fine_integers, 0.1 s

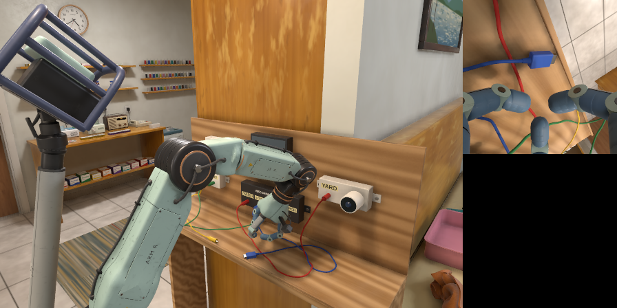R 459 6 903, -20 44 -88, -46 75 48, 20, tips 0 -19 133, 15 9 132, -15 9 132. Base. Camera -190 -503 1393, 71 66 -27, 68 -74 -3
45853,644,90347,7910,-28644,-7514,1978,0,-1850,13285,1519,897,13237,-1522,868,13206,0,0,0

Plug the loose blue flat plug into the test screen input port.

45513,-149,89741,9980,-27547,-6975,1985,0,-1833,13242,1529,897,13252,-1542,887,13222,-7,1,1
